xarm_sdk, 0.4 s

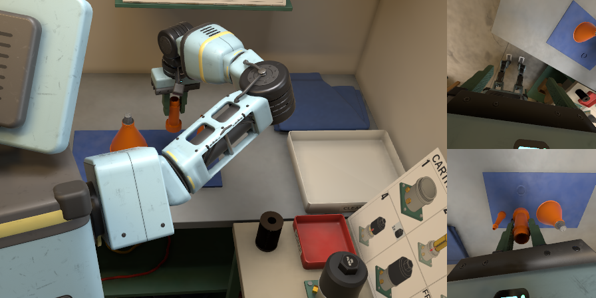R 460 -468 187, 1 1 -100, 3 100 1, 30. L 364 -39 381, 0 0 -100, 0 -100 0, 110. Base. Camera -547 -108 1129, 63 -32 -71, -37 -93 9
right.set_servo_cartesian([460.4, -468.0, 186.9, 179.4, 0.3, 178.2])
right.set_gripper_position(232)
left.set_servo_cartesian([363.6, -38.7, 380.5, 180.0, -0.1, 0.0])
left.set_gripper_position(850)
base.move(0.0, 0.0, 0.0)

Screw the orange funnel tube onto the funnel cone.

right.set_servo_cartesian([505.3, -397.3, 223.6, 179.5, 0.1, 187.7])
right.set_gripper_position(150)
left.set_servo_cartesian([363.7, -38.7, 380.5, 179.9, -0.1, 0.0])
base.move(0.1, 0.2, 0.0)
